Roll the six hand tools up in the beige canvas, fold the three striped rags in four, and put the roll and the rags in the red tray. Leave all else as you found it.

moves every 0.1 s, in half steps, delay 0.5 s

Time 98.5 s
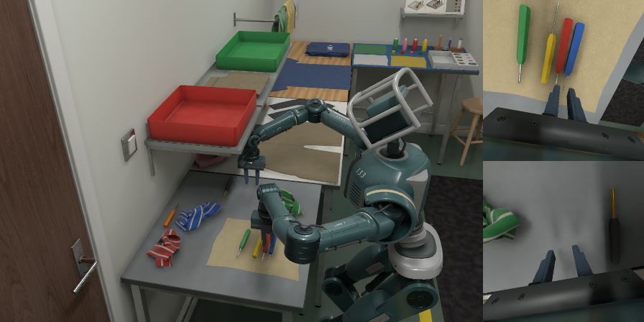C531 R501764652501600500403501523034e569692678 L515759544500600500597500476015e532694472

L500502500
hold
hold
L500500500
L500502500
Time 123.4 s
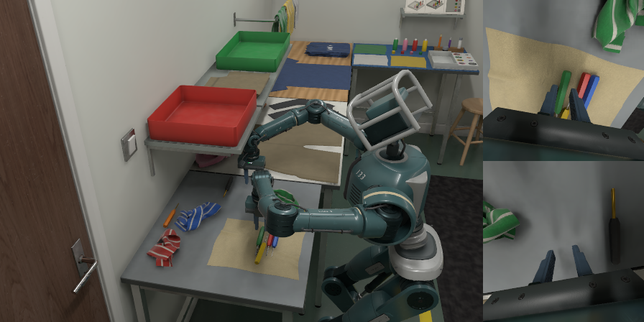C531 R501764652501600500403501523034e569693678 L510764575500600499597500477024e521698503

L491480443
L492484451
L494488463
L495490473
hold
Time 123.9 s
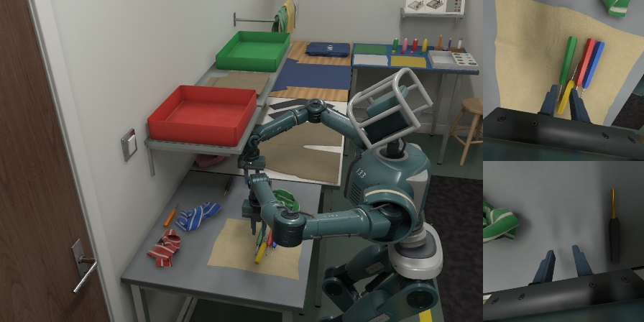C531 R501764652501600500403501523034e569693678 L507758559500600499597500477024e525694488

hold
L500500500
hold
hold
hold
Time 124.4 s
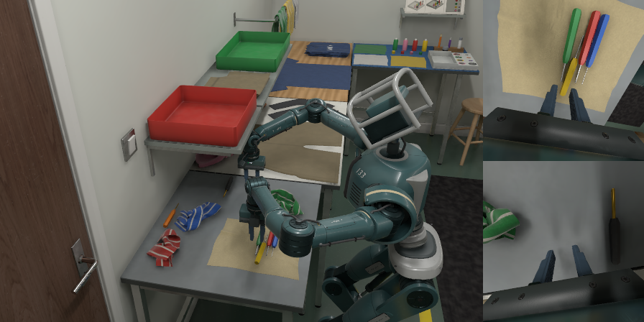C531 R501764652501600500403501523034e569692678 L505754548500600499597500477024e529693478

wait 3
L491496489
L480490478
L472484465502500500500
L465480456502500500503
L458478449e515492478
L454476444e514490480
L452474442
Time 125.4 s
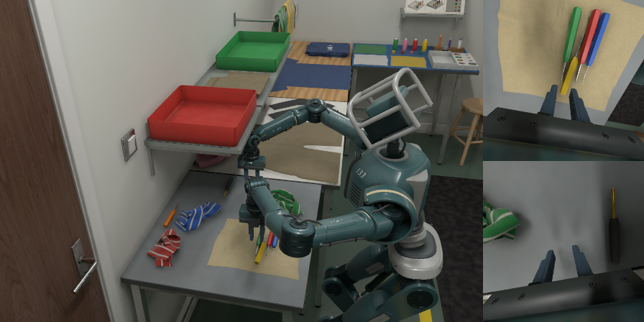C531 R501764652501600500403501523034e569692678 L504754547500600499597500477024e529693477

L452474442
L452474442500500500500
L454474444
L458476449500500500503
L461480453
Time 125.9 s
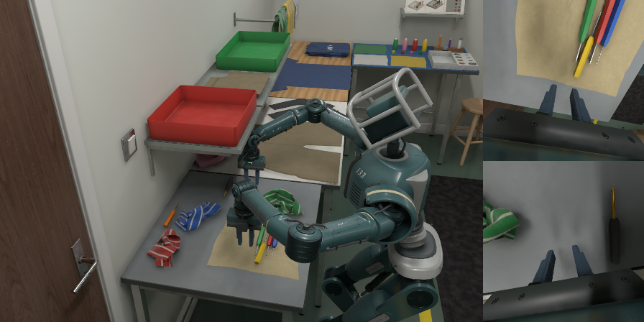C531 R501764652501600500403501523034e569692678 L494748535500600500597500477027e533692471

L470484464
L479488475
L489494487
hold
hold
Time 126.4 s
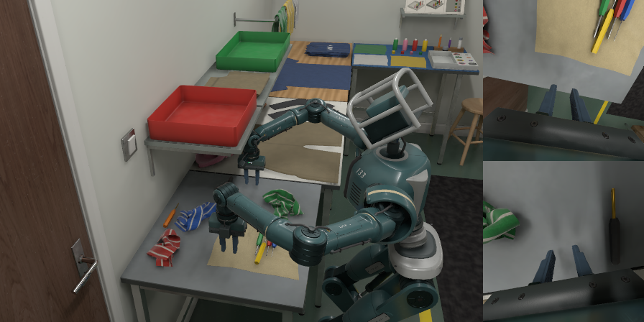C531 R501764652500600500403501523034e569692678 L481741520501600501597500477029e535691468

hold
Re504510504
Re503528508
Re501534508
R500500500e503536508
